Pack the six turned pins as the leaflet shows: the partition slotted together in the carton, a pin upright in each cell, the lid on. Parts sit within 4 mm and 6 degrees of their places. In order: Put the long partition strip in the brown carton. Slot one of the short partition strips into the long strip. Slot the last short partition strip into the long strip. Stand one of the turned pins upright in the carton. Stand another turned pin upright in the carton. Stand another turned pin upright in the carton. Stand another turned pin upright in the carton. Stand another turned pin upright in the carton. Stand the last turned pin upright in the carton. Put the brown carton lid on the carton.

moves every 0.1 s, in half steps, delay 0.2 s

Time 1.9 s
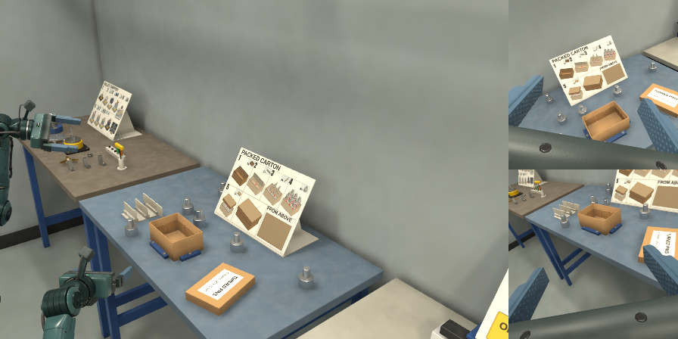C523 R411673490510531594599496491110e411694374 L364622596593522529517542411110e293682580

hold
B501501500
B503504501
B506507501
B510511502
B513515503
B516519503
B518523503
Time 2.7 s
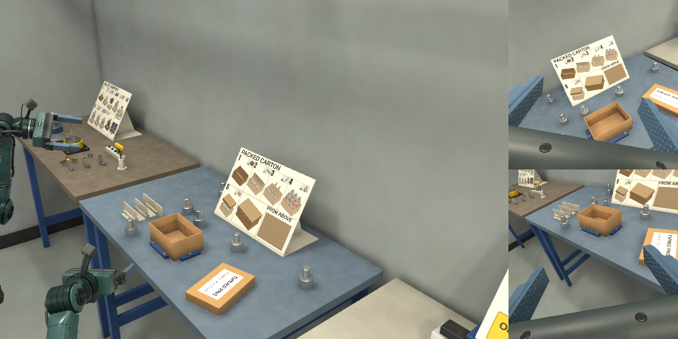C523 R412673494510531595600496491110e412694377 L365621599593522529518543411110e293682583

B521526504
B523528505
B526530506
B528533506
B529536506
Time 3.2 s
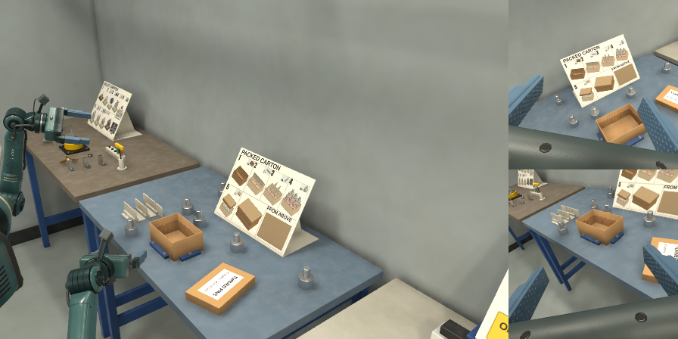C523 R417673510508531595600496493110e418694393 L368622615593522530519542411110e297682597

B530537506
B532538506
B533539507
B533540507
B533540507
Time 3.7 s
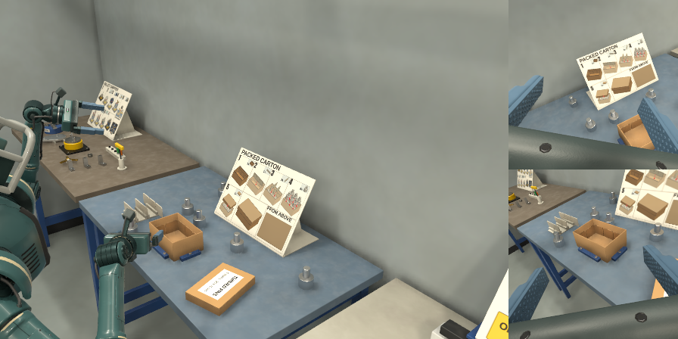C523 R423673535506531595600496495110e427694419 L372622639592522532521542412110e301682620

B533540507
B532540507
B532539506
B531537506
B530536506
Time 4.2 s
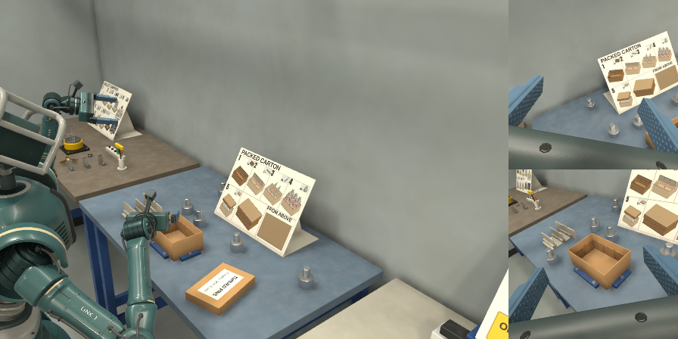C523 R429673561504531595600496497110e437694448 L376622663591522534523543412110e306682645

B528534506
B526532505
B524529505
B522526505
B519522504
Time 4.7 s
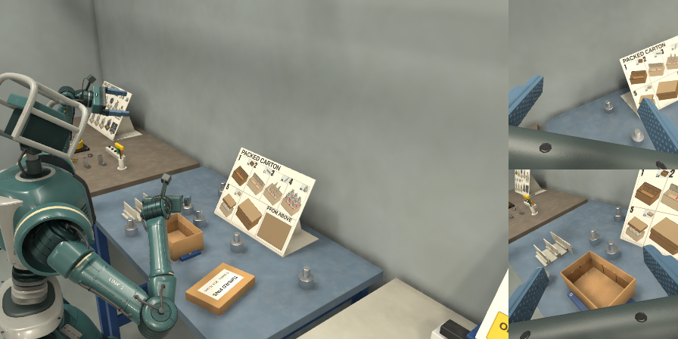C523 R435673589502531595600496499110e445694473 L379622690590522537525542413110e309682668

B516519503
B513516502
B510513502
B507509502
B504505501
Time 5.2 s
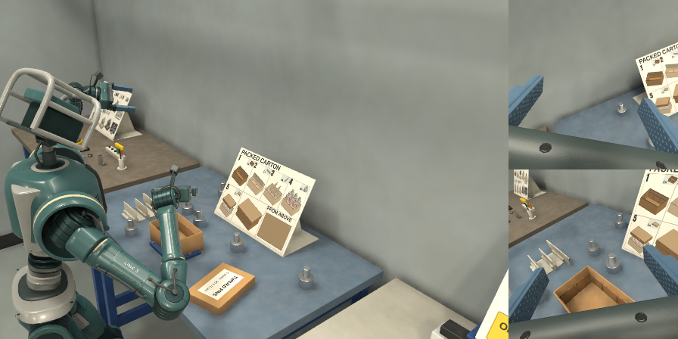C523 R438673605501531595600496501110e449694489 L381622705590522538526542413110e311682682

hold
hold
hold
hold
hold
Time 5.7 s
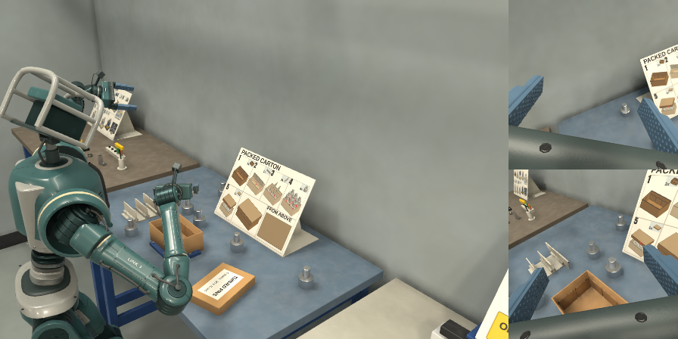C523 R439673608500531595600496501110e450694492 L381622708590522538526543413110e311682685

R517506493500500500460 L500500500500500500460
R539514484500502502460 L500500500500500500460
R568524470495512505460 L500500500500500500460
R591532462489522508460 L500500500500500500460
R607540454484534512460 L500500500500500500460
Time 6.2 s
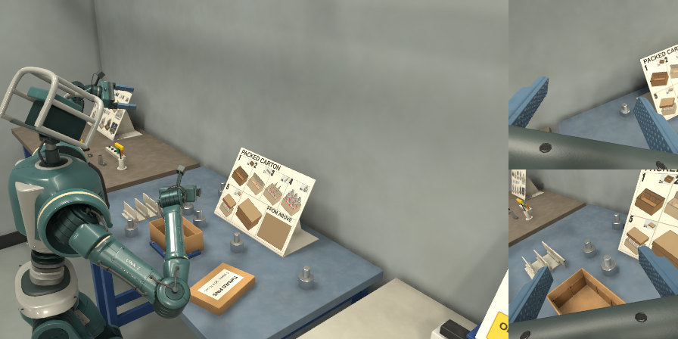C523 R444675606501532595600497500095e449693489 L381622708590522538526543413095e311682685

R613544451481542515465 L500500500500500500460
R615546450479546517500 L500500500500500500460
R617544450479548517500 L500500500500500500461
R616544448479548517500
R614544446477546517500
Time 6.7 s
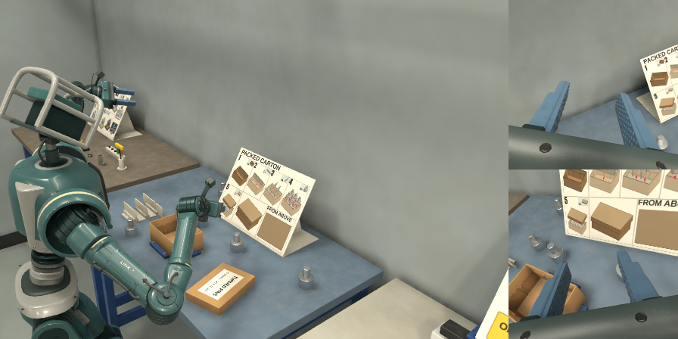C523 R472686594527548584594507466050e447690480 L381622708590522538526542413050e311682685

R614544446477546517500e516484515
R612542447479546517500
R610542445479548517500
R608542445479546517500
R611540443479546517500
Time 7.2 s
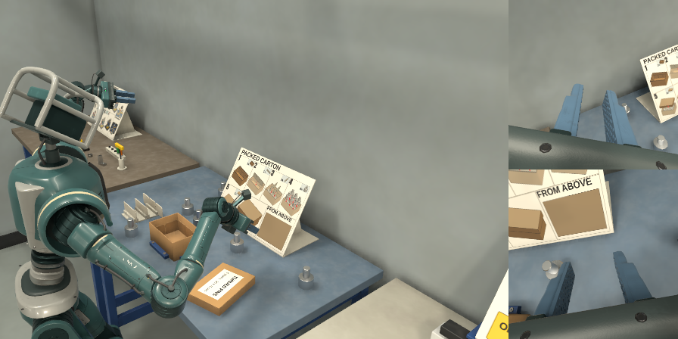C523 R499696581546566560573510433047e450687482 L381622708590522538526542413024e311682685

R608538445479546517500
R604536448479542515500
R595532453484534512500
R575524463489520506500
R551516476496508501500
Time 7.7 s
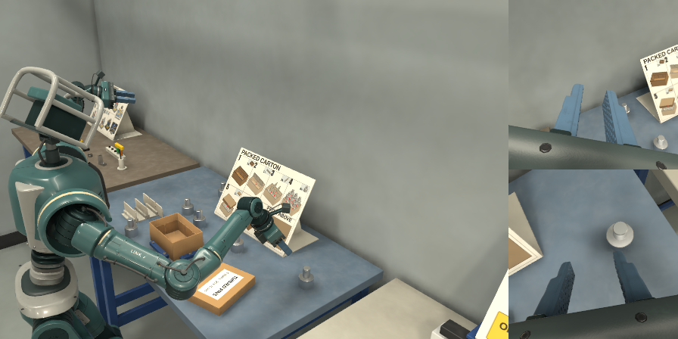C523 R530708565551583522536503407047e456684495 L381622708590522538526542413024e311682685

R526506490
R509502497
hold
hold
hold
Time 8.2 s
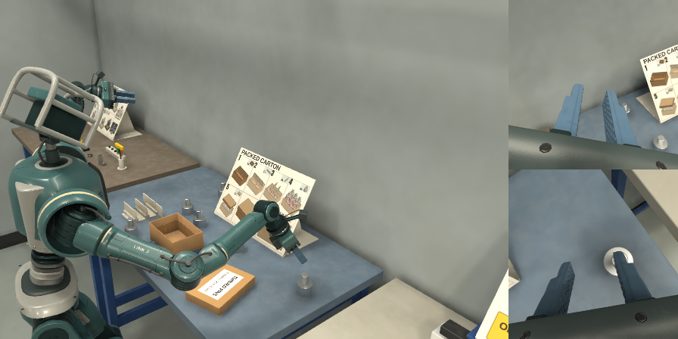C523 R539711560551584516530501405047e458681501 L381622708590522538526542413024e311682685

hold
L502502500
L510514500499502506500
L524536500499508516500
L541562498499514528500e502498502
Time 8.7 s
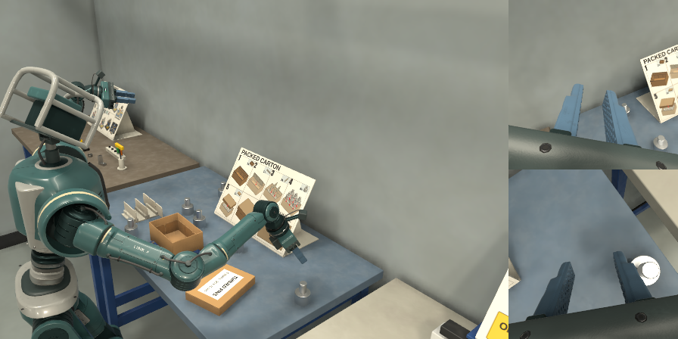C523 R539711560551584517530500405047e458681501 L381622708590522538526543413024e312682685

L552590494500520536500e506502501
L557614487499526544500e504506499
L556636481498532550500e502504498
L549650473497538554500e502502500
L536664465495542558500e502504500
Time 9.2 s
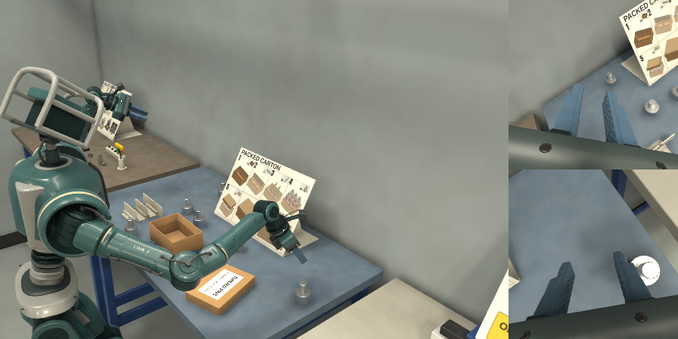C523 R539711560551584517530500405047e458681501 L394644706584549523497546411024e312682685

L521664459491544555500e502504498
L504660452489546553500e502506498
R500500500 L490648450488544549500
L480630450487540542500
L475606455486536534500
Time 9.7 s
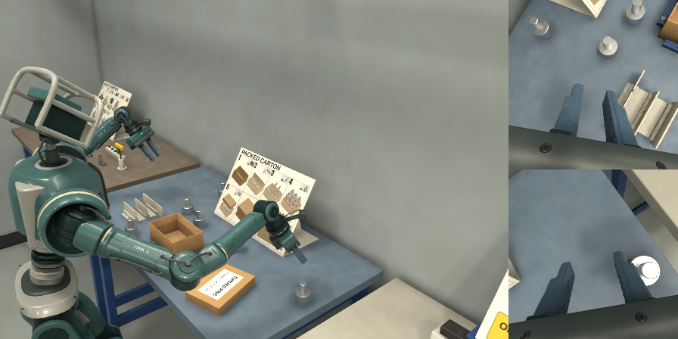C523 R539711560551584516530500405047e458681501 L400687696552585490444525421024e313684685

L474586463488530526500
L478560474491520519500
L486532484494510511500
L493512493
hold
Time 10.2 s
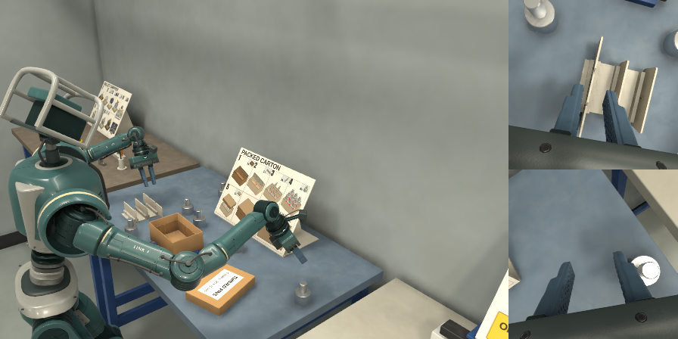C523 R539711560551584517530500405047e458681501 L394710686524593471422501437024e313685684

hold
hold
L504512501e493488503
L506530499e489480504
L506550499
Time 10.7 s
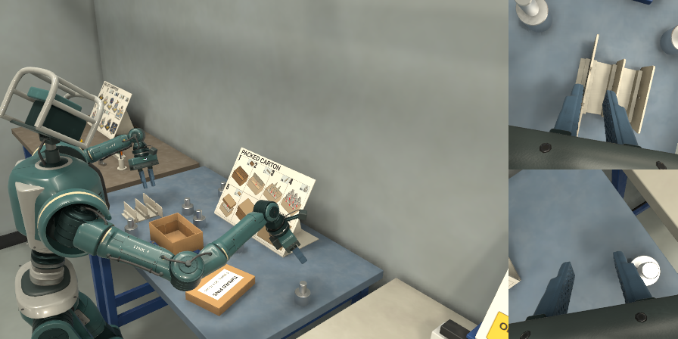C523 R539711560551584517530500405047e458681501 L394711686523593470422500438024e313685684

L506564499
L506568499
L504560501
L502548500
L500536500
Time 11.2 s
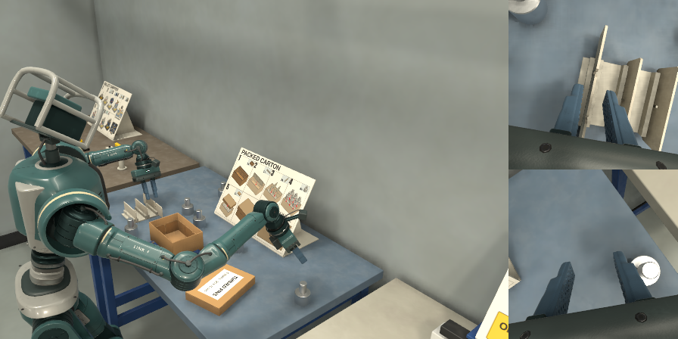C523 R539711560551584517530500405047e458681501 L395724686523593470422500438024e311686683

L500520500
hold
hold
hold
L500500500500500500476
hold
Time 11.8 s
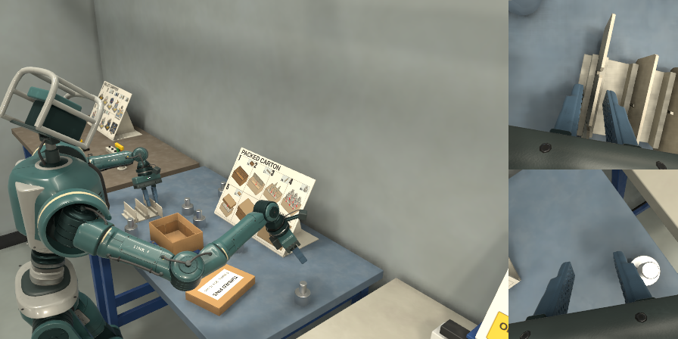C523 R539711560551584517530500405047e458681501 L395732686523593471422500438024e311689682

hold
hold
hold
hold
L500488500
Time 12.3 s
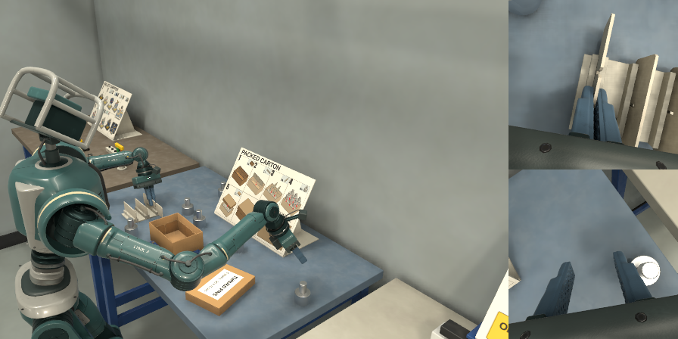C523 R539711560551584517530500405047e458681501 L395732686523593471422500438002e311689682

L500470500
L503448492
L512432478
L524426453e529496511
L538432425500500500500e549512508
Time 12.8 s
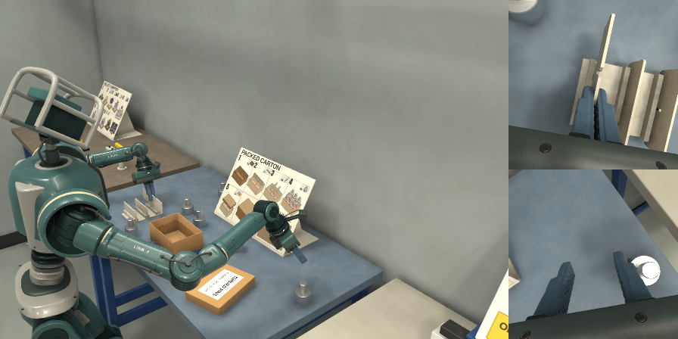C523 R539711560551584517530500405047e458681501 L396726685523593471422500438002e311687683

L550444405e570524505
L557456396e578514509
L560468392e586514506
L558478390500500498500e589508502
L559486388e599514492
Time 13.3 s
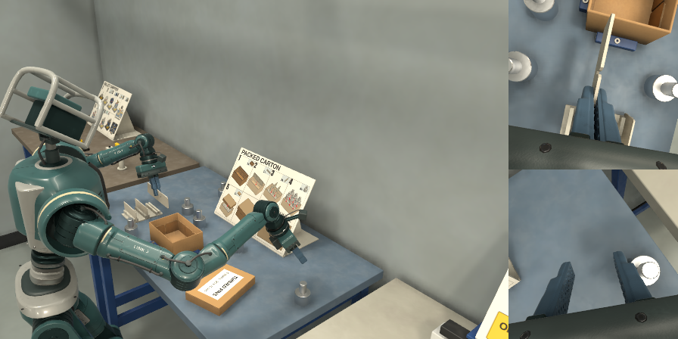C523 R539711560551584516530500405047e458681501 L408709663523593471422500438002e325689685

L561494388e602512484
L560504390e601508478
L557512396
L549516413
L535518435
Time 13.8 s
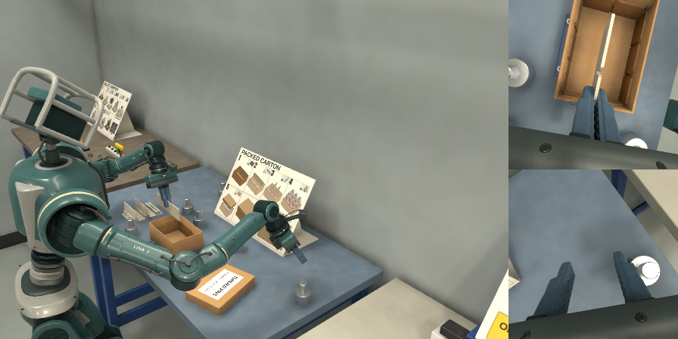C523 R539711560551584516530500405047e458681501 L424707633523593471422500438002e351691683

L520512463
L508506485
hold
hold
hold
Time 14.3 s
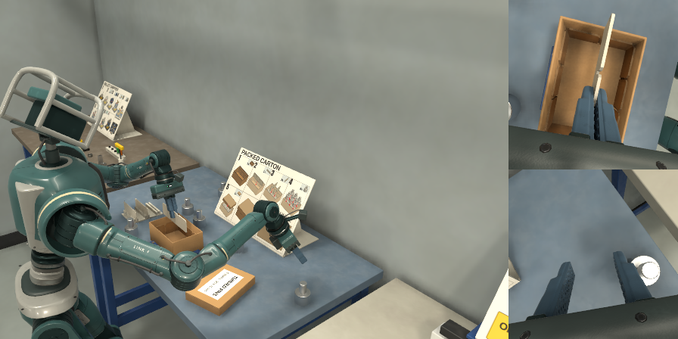C523 R539711560551584517530500405047e458681501 L430710621523593471422501438002e364695676

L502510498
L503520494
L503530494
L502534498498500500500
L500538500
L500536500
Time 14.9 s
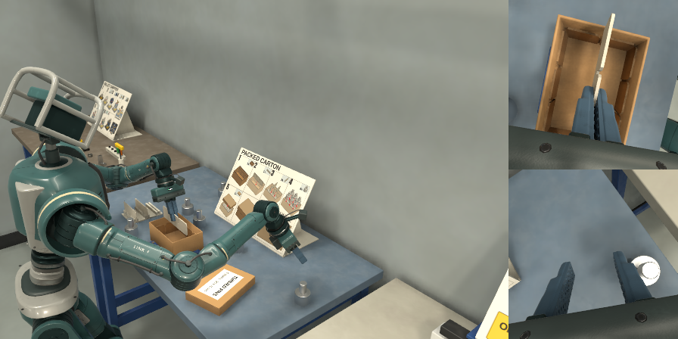C523 R539711560551584517530500405047e458681501 L431714620523593471422500438002e363696676

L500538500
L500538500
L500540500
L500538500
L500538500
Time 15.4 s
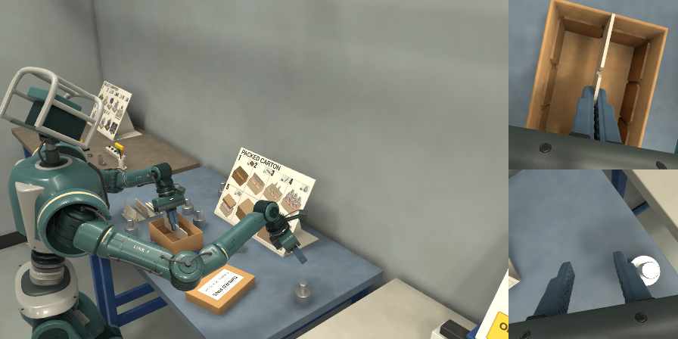C523 R539711560551584517530500405047e458681501 L431724620523593470422500438002e359700675

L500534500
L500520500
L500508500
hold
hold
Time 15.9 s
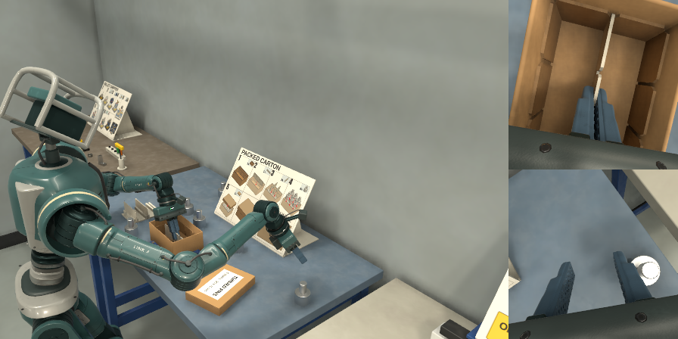C523 R539711560551584517530500405047e458681501 L431733621523593471422500438002e356702674

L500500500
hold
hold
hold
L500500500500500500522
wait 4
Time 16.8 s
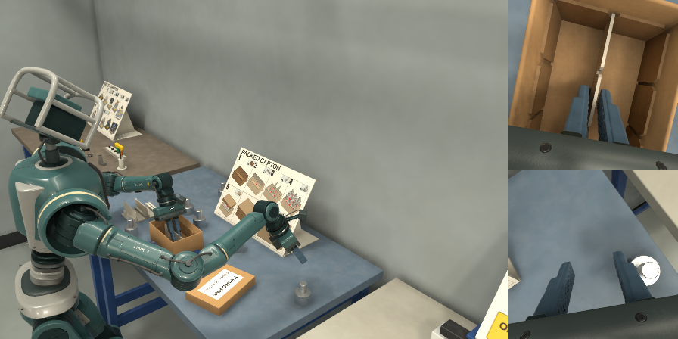C523 R539711560551584517530500405047e458681501 L431733621523593471422500438016e356702674

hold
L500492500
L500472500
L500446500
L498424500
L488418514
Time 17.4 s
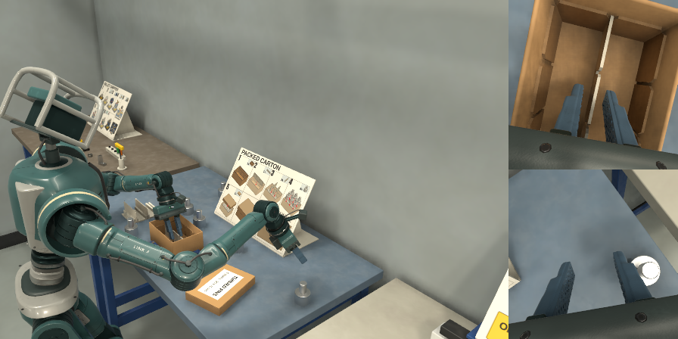C523 R539711560551584517530500405047e458681501 L431730621523593471422500438024e357702674

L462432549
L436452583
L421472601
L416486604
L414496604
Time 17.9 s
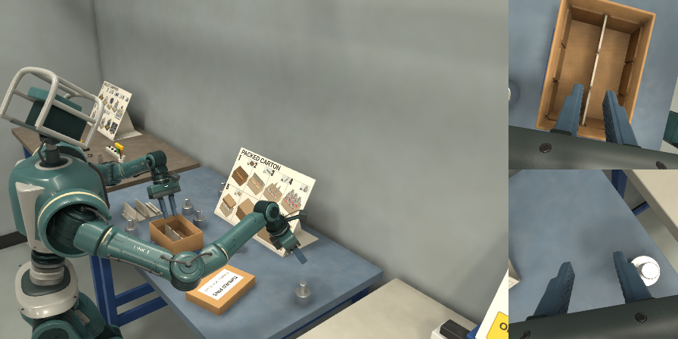C523 R539711560551584517530500405047e458681501 L424712630524593470422500438024e352693681

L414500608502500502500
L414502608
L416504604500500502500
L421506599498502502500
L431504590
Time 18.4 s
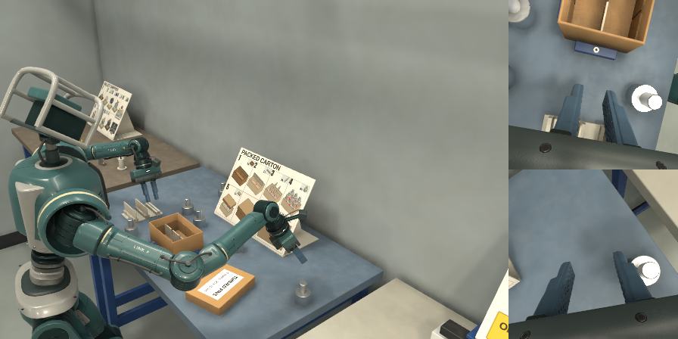C523 R539711560551584517530500405047e458681501 L401710658524593471422500437024e316673689

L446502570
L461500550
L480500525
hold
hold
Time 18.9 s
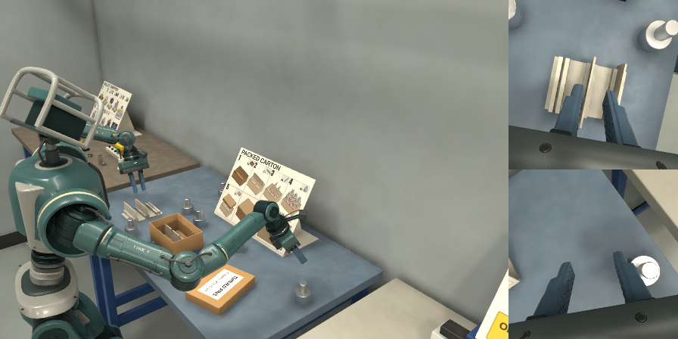C523 R539711560551584517530500405047e458681501 L385711679524593470422500438024e300640683

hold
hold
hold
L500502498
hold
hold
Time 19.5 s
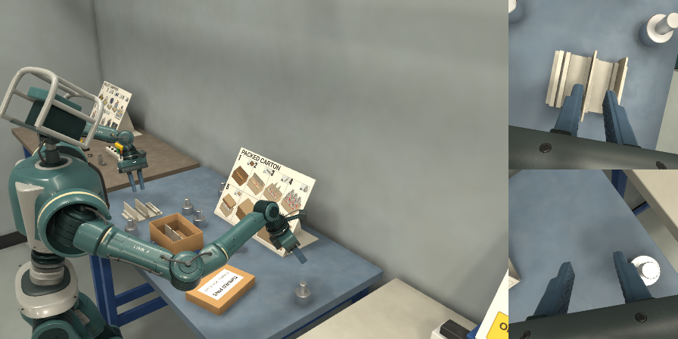C523 R539711560551584517530500405047e458681501 L384711680523593471422500438024e300639683

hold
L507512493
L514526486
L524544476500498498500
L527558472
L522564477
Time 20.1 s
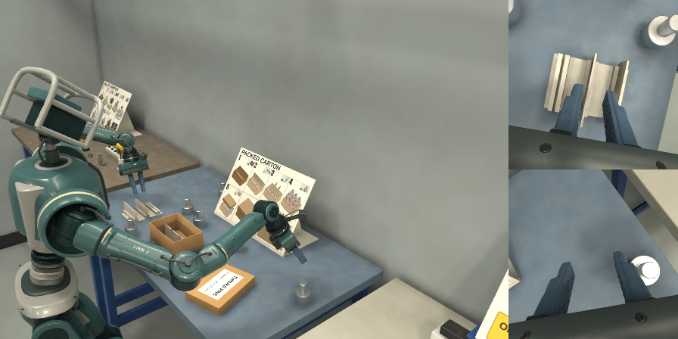C523 R539711560551584517530500405047e458681501 L385714678523593471421500438024e301642684

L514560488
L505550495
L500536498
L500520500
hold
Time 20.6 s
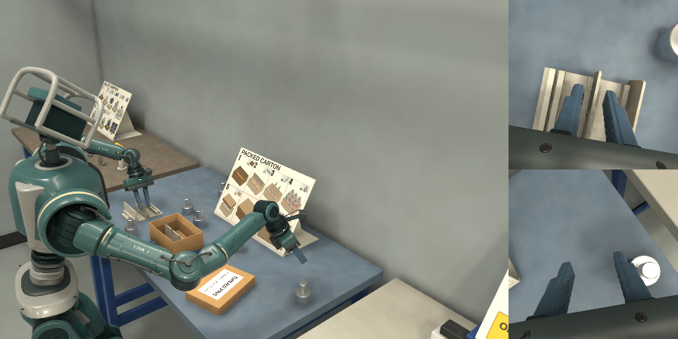C523 R539711560551584517530500405047e458681501 L390729673524593471422500437024e305657687

hold
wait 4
L500498502
hold
hold
hold
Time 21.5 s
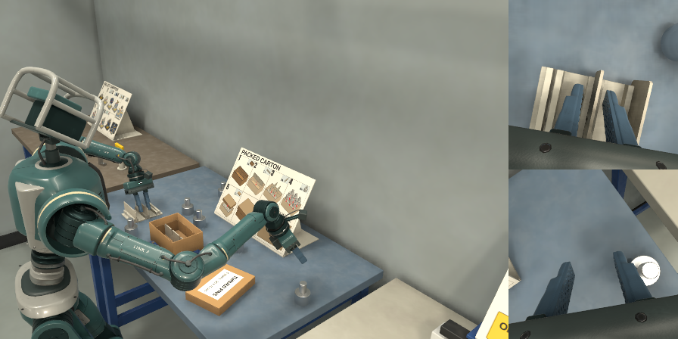C523 R539711560551584517530500405047e458681501 L390732673524593471422501437024e305659687

L500500500500500500476
hold
hold
hold
hold
hold
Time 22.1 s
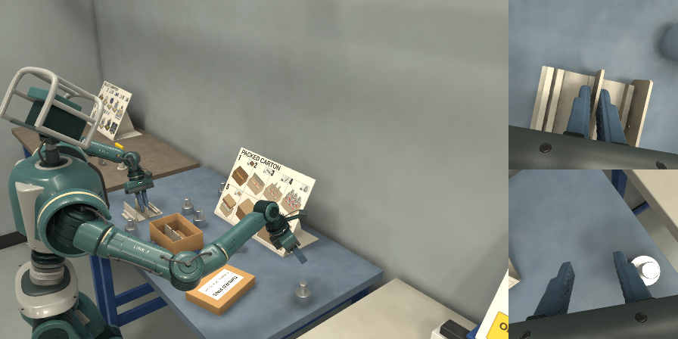C523 R539711560551584517530500405047e458681501 L390731674524593471422501437004e305658687

L502490500
L502470500
L507446495502496500500
L519426485502486500500
L531426469502472500500
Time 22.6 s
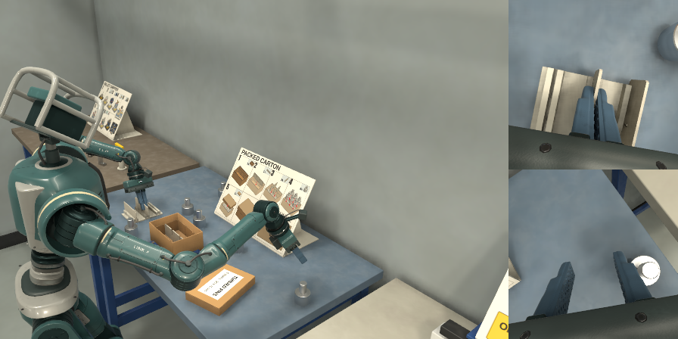C523 R539711560551584517530500405047e458681501 L390729673524593471422500438002e305657687

L544440454500458500500
L553460446500448500500
L560474443500442500500
L562482441500440498500
L563486439500440498500
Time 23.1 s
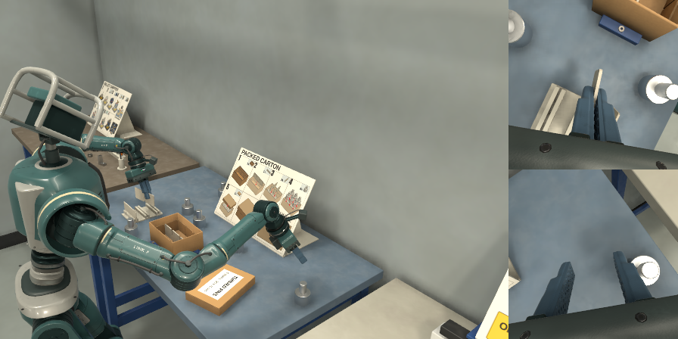C523 R539711560551584517530500405047e458681501 L399713664531593479443500418002e308664688

L561490439500440500500
L561492439500442500500
L561494439500442498500e632544473
L559498437498442498500e625512476
L559500437498440500500e625486476
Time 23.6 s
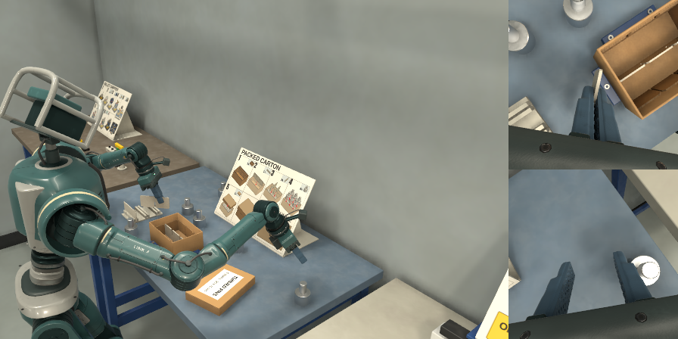C523 R539711560551584516530500405047e458681501 L414709650537593496487500401002e337689686

L559502439498442500500e624470469
L559502439498444500500e620460463
L557504436498446500500e613456455
L552502442500456500500e594456456
L543502450500474500500e571462459
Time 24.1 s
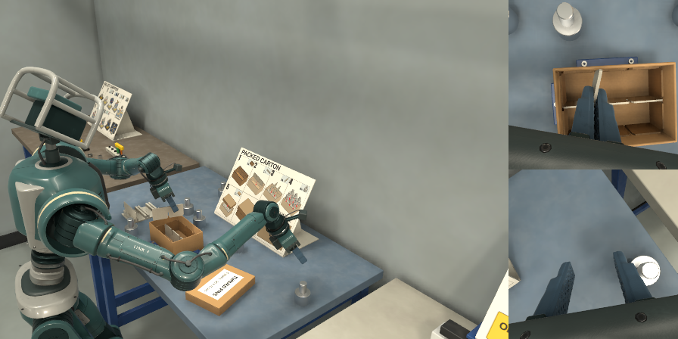C523 R539711560551584516530500405047e458681501 L431709631534593516543500410002e370686678

L528502466498488500500e540474476
hold
L503500496
hold
hold
